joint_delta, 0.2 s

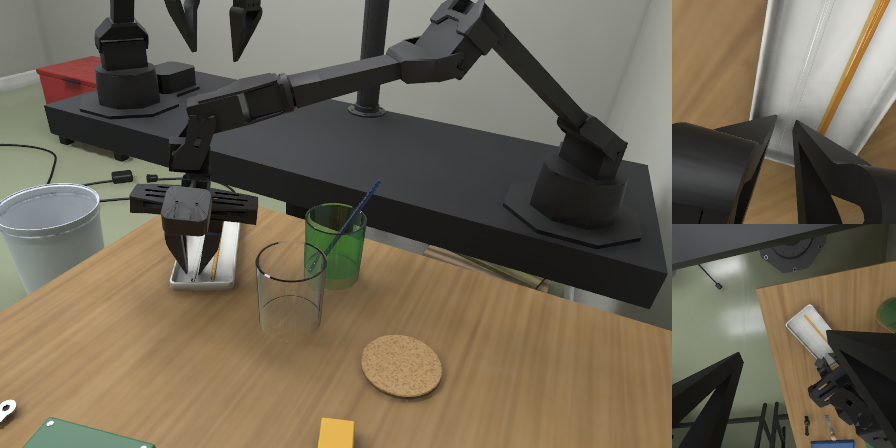R joints 63 27 52 -3 103 58, 290 -51 255, 4 -5 -100, -7 100 -6, 66. L joints 49 55 48 -5 70 82, 463 28 18, 15 -5 -99, -51 85 -12, 14. Camera 876 402 420, -79 -33 -52, -42 90 6

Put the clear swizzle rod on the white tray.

L500500500500500500505
